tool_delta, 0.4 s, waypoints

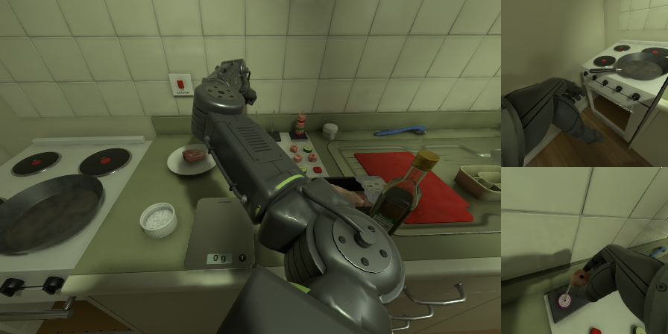R -36 326 779, -28 92 28, 72 0 69, 17, tips 13 18 104, 12 57 105, 5 38 52, -8 36 47, -18 35 43. L -500 286 -119, 17 88 44, 93 0 -37, 72, tips 13 3 104, 18 -82 105, 4 -82 105, -11 -82 102, -23 -83 89. Base. Head -58 40. Camera 497, 0 64 77, 100 0 0

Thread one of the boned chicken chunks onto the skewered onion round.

R510499512500501500485t501512497i502487497m500500500r500500500l500500500 L500500500i500500500m500499500l500500500 B500500500 E500500
